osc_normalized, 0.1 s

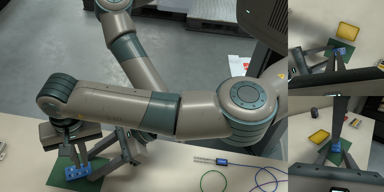R 733 3 23, 78 -24 -57, -30 -95 0, 57. L 755 7 72, 0 0 -100, 96 -28 0, 8. Camera 828 405 750, -37 -55 -75, -83 55 0

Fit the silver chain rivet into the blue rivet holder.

[0.000, 0.000, 0.000, 0.000, 0.000, 0.000, -0.12, 0.000, 0.000, 0.000, 0.000, 0.000, 0.000, 0.86]
